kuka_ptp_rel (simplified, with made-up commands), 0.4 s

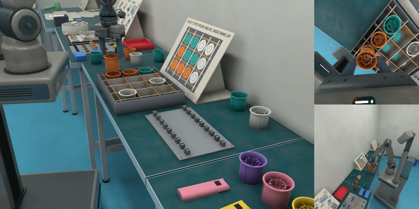R joints -43 13 -30 140 14 29 -60, 361 84 897, 0 1 -100, 87 -49 0, 61. Torso joints 494. Base. Camera 423 -1113 1236, 9 90 -43, 99 -10 -1

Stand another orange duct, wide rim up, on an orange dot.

PTP_REL {A1 8.59, A2 2.59, A3 -2.50, A4 -0.72, A5 4.45, A6 -0.65, A7 -14.81}
GRIP(50.5)
